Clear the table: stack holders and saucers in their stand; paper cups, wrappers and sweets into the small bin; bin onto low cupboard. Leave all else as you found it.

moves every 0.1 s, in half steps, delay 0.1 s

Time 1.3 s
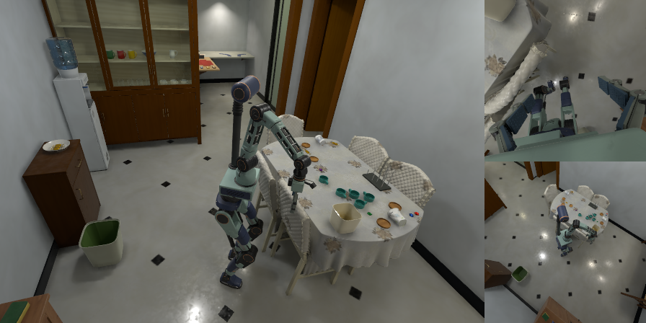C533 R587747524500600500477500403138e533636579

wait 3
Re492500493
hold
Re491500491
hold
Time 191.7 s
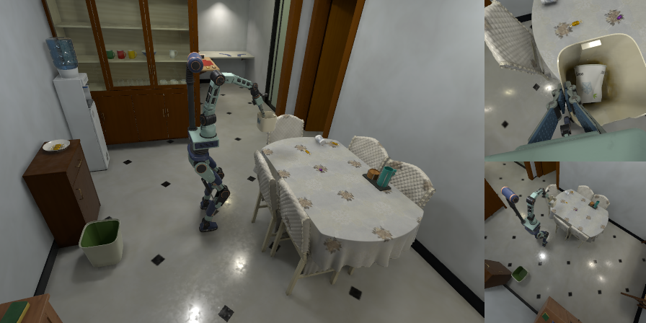C533 R561728789542591507530494405003e462637738

B539535438
B538535440
B537534441
B535532444
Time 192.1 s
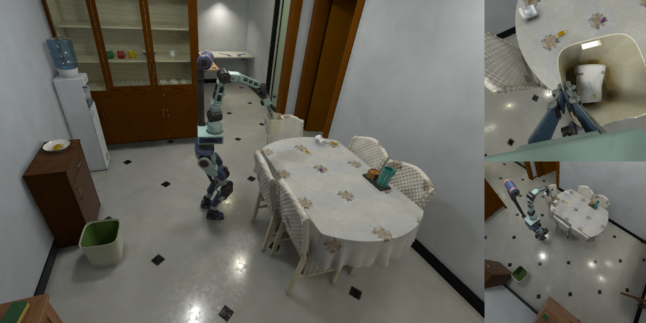C533 R579728784542591499511494401003e472637753

B533531447
B531530450
B529528453
B526525458
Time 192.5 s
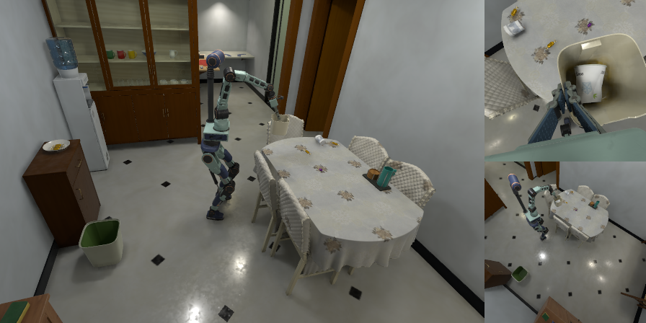C533 R593728778541591492495494400003e483637765

B524522462
B520519467
B517517471
B514514476
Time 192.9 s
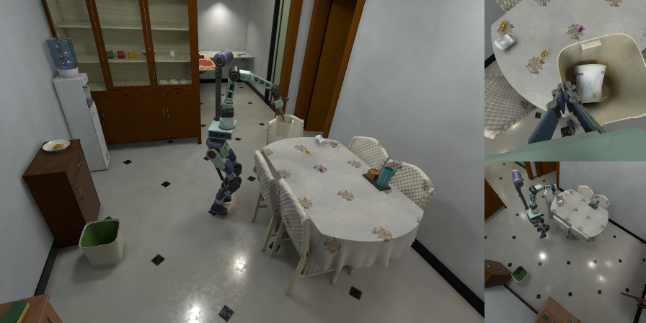C533 R603728772540591487483494402003e492637771

B511511482
B508508487
B505505493
hold
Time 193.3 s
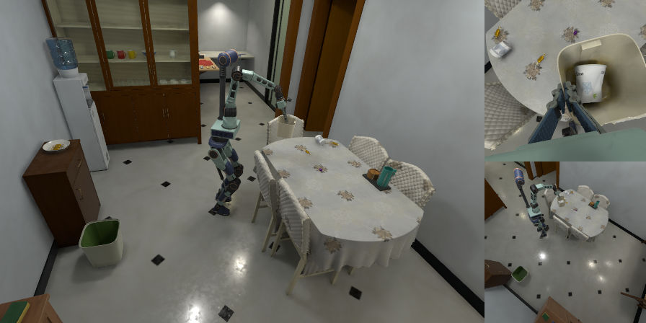C533 R607728768539591485477494403003e496637775

hold
hold
hold
hold
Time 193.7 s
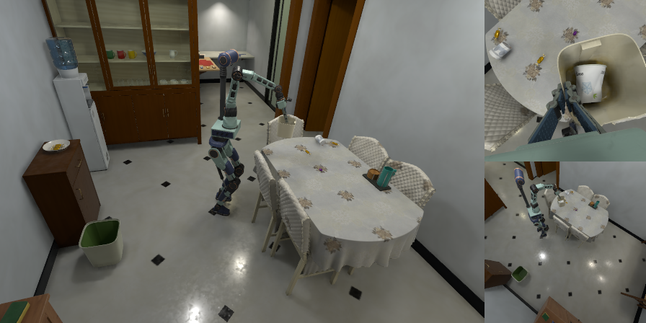C533 R608728768539591485477494403003e497637775

R507522521500498500500
R518546543500496500500
R526564561498494501500
R529574572500492500500
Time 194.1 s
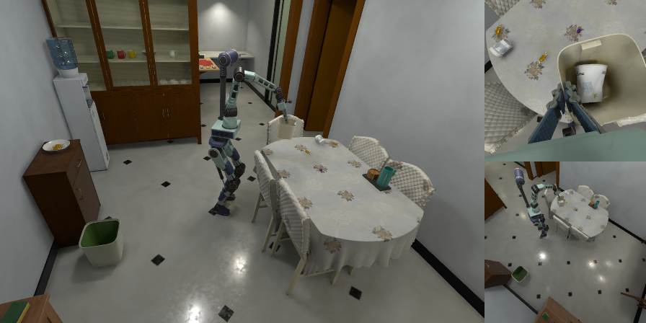C533 R610734774539591485479493402003e500638773

R530578579499492498500e571524482
R530580579499492498500
R529578577502492499500
R529580577502492499500
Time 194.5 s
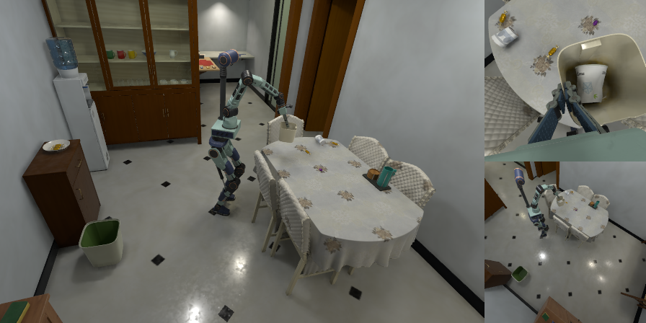C533 R617752791541591487485493401003e516644770

R531580576500494500500
R531578576500494500500e582544519
R528578575499492498500e578548521
R526574570501492497500
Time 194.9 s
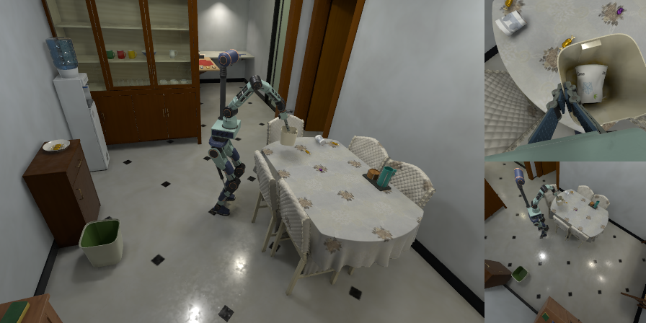C533 R623769807541591489490493401003e535653773

R522566558502494499500
R518556543500496500500
R512544525
R508534516
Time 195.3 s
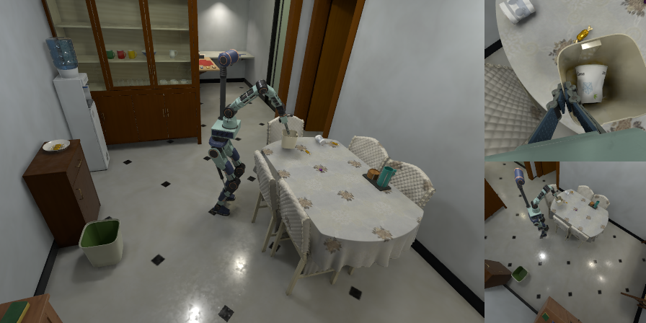C533 R628783819541591491494493400003e548662779

R504528509
R502524504500498500500
R499512503
R498502501
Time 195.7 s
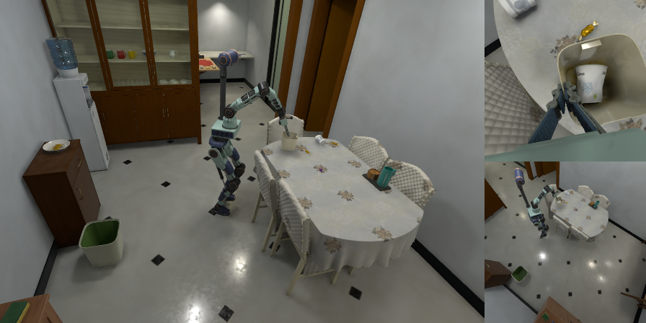C533 R628789820542591492495494400003e552666782

hold
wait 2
R500502500
R500506500
R500510500
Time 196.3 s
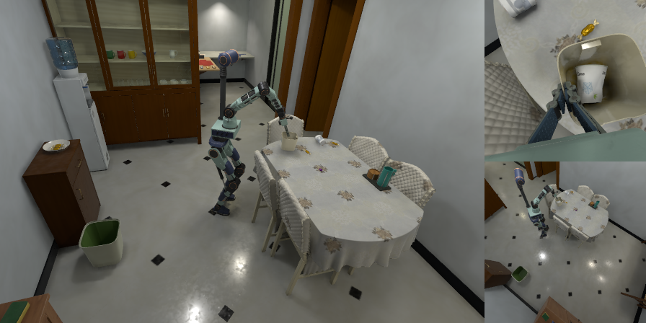C533 R628789820542591492495494400003e552667782

R500510500
R500508500
R500508500
R500500500
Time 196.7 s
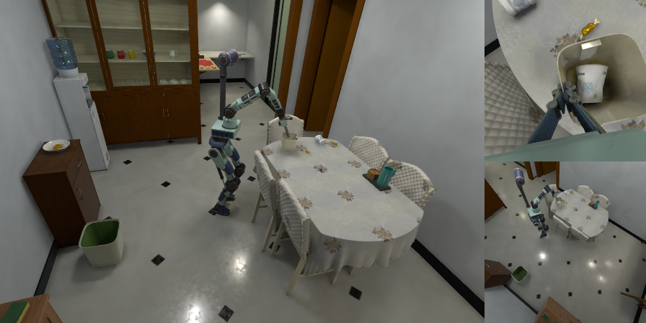C533 R628791821542590492495493400003e553667783

hold
hold
hold
hold
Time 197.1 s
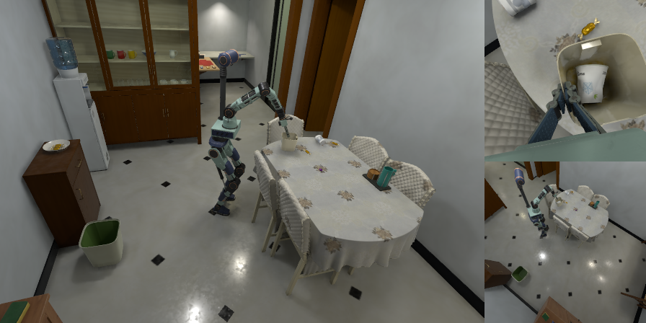C533 R628791820542590492495493400003e553667782

hold
R499500498500500500522
hold
hold
hold
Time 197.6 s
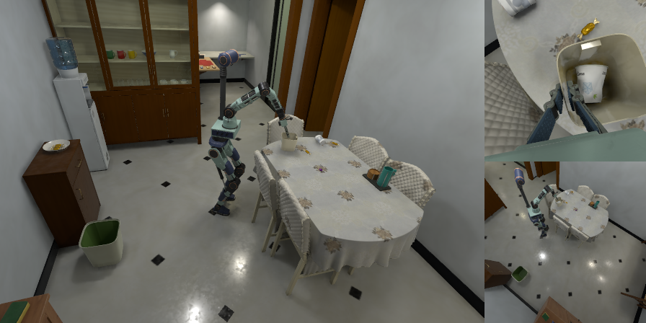C533 R628791820542590492495493400018e553667782

hold
hold
R498466501
R500428500
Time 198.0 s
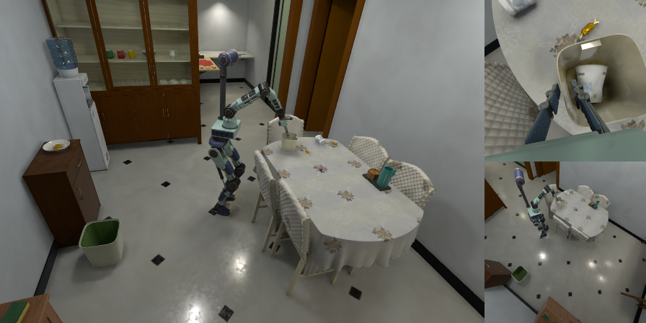C533 R628790820542590492495493400028e553667782

R503398492500502500500
R510394480502504499503e451460476
R528422447500510496500e465476472
R544462414501518493505e485494472
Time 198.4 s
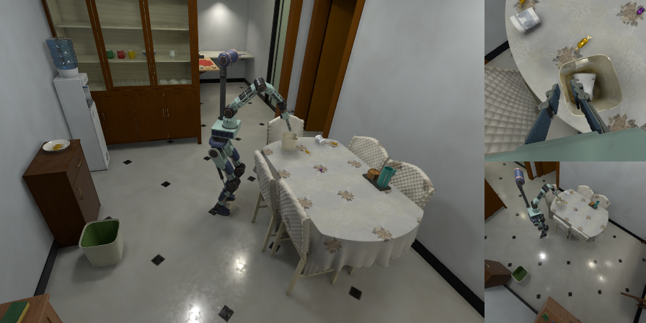C533 R630769817543590491492494400030e544658779

R556500397500522491500e503510474
R556522392499524489500e516520477
R554530393499524489500e521526479
R555532391499524489505e524530480
